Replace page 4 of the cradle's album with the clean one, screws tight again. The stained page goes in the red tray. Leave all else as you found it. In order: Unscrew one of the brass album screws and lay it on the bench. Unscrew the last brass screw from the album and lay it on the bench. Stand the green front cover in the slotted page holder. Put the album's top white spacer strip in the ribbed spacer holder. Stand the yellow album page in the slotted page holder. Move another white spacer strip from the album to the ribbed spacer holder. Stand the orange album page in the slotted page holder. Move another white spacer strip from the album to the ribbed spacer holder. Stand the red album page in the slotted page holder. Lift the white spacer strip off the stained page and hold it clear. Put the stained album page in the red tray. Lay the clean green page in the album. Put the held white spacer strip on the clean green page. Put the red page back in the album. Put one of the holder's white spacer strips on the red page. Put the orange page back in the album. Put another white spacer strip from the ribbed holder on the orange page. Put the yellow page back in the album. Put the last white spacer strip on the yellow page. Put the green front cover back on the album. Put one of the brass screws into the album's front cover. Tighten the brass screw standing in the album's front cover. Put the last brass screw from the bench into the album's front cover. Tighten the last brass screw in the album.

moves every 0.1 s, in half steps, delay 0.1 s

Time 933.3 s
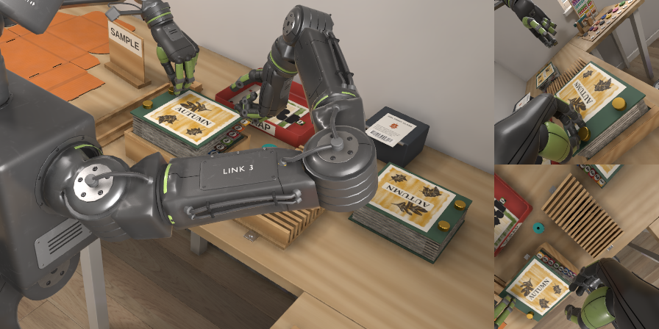C538 R507652498425547546540588475021t515529624i524564625m506565625r490540566l479539560e539620406 L473679547505600496428507569006t509461622i524439625m506442624r490458559l478460553e383637552

L495496497501500502500t508518503i500490500r500502506
L492496496t506513502i500495501m500495501r500501503l500500502
L490492498500496500500t501503500i500499500l501500502
L493490498500490500500t499498500r500500501
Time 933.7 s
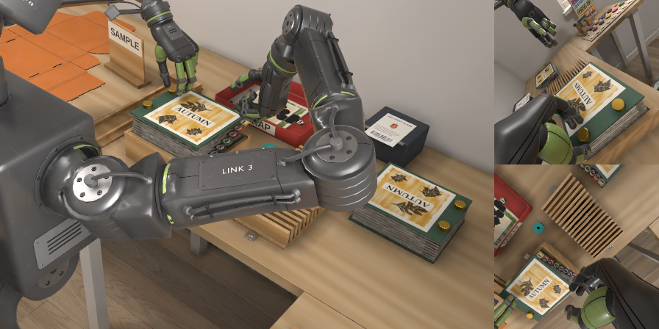C538 R507652498425547546540588475021t515529624i524564625m506565625r490540566l479539560e539620406 L472678547504600496426506567034t517479625i524430625m506431625r490460566l479461558e382636552

L496490498l500500502
L496494498500496500500t499498500l500500502
hold
hold
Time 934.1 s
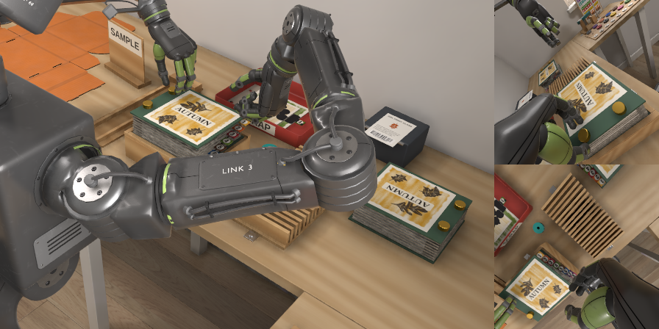C538 R507652498425547546540588475021t515529624i524564625m506565625r490540566l479539560e539620406 L472677547505600496424506565031t515476624i524431625m506431626r490460566l479461560e380636553

L499492498t499502500i500497501m500497500
L497482500t500507500i500493501m500493500
L492470499500498500500i500493500m500493500
L483462498500496500500t500505500e486478499
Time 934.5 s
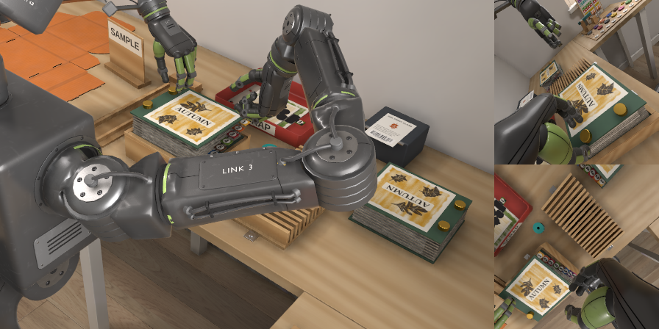C538 R507652498425547546540588475021t515529624i524564625m506565625r490540566l479539560e539620406 L471674547505600496424506565042t515481624i524425626m506425626r490460566l479461560e380634552

L466456497501490502500e463468497
L448450494503482503500e445470497
L427448493501474504500e420470491
L415448495501470504500e410472486
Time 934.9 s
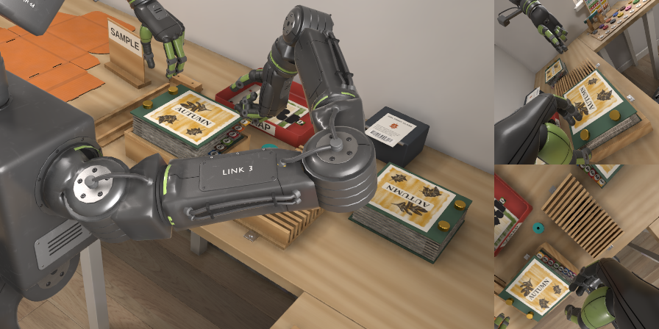C538 R507652498425547546540588475021t515529624i524564625m506565625r490540566l479539560e539620406 L461664546503600498416504555045t515483624i524423625m506423626r490460566l479461560e368628551

L417454494501470504500
L427458493503474503500
L446470495503482503500
L465480498501488504500
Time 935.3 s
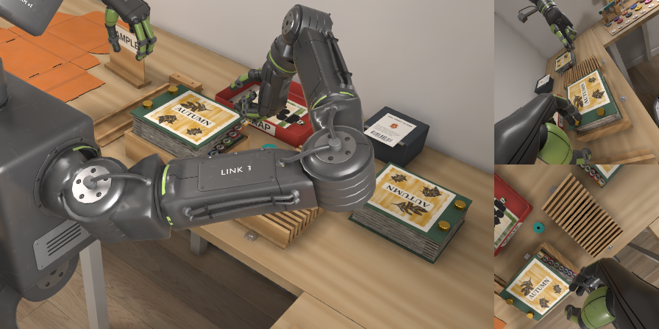C538 R507652498425547546540588475021t515529624i524564625m506565625r490540566l479539560e539620406 L445655545501600500407501537045t515483624i524423625m506423626r490460566l479461560e352625548

L483490498500494503500
hold
hold
hold
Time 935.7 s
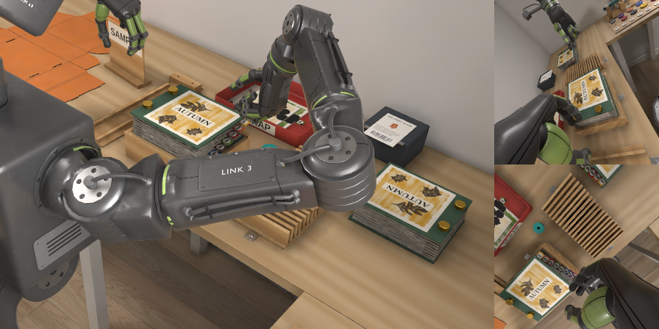C538 R507652498425547546540588475021t515529624i524564625m506565625r490540566l479539560e539620406 L444655546500600500406500535045t515483624i524423625m506423626r490460566l479461560e350624547

hold
hold
hold
hold
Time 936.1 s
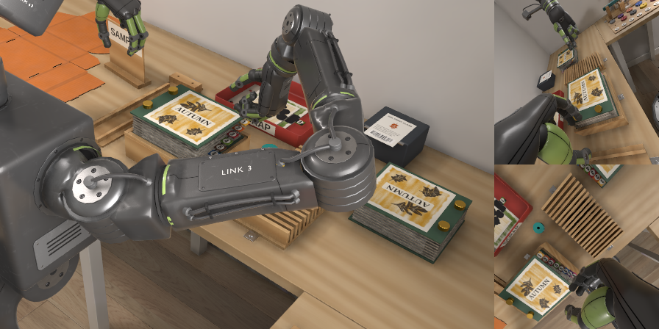C538 R507652498425547546540588475021t515529624i524564625m506565625r490540566l479539560e539620406 L444655546500600500406500535045t515483624i524423625m506423626r490460566l479461560e350624547

hold
hold
hold
hold
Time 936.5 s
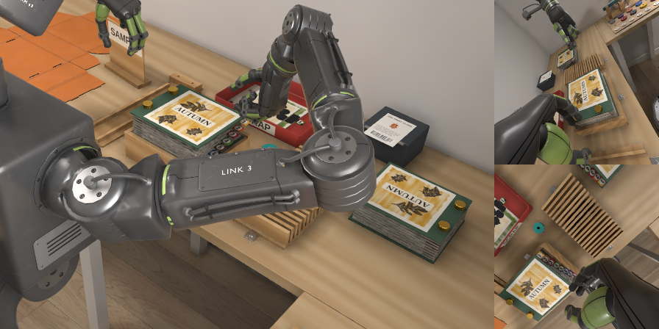C538 R507652498425547546540588475021t515529624i524564625m506565625r490540566l479539560e539620406 L444655546500600500406500535045t515483624i524423625m506423626r490460566l479461560e350624547

done
